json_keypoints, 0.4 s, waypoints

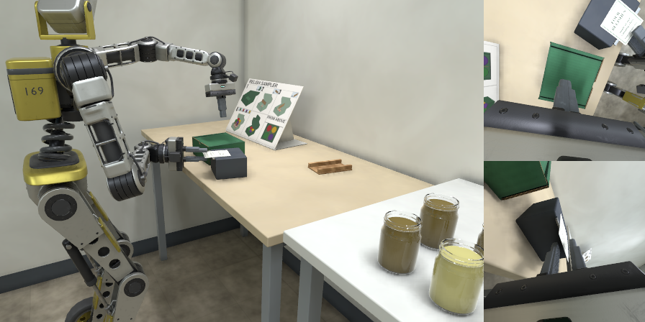R 408 -114 875, 89 -46 -3, 3 -2 100, 20. L 561 44 975, 1 -21 -98, -100 -4 0, 0. Base. Camera -40 -1206 1250, 46 83 -32, 88 -48 0
{"right": {"points": [301.0, -59.3, 879.6, 407.1, -113.6, 855.5, 408.3, -114.3, 895.3]}, "left": {"points": [560.4, 68.9, 1092.6, 551.0, 43.5, 975.3, 571.0, 44.4, 975.2]}, "base": [0.0, 0.0, 0.000]}

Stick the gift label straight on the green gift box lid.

{"right": {"points": [300.7, -59.5, 880.5, 407.1, -113.6, 862.4, 408.0, -114.1, 888.8]}, "left": {"points": [560.2, 67.9, 1092.3, 550.7, 42.9, 974.9, 570.8, 43.7, 974.8]}}
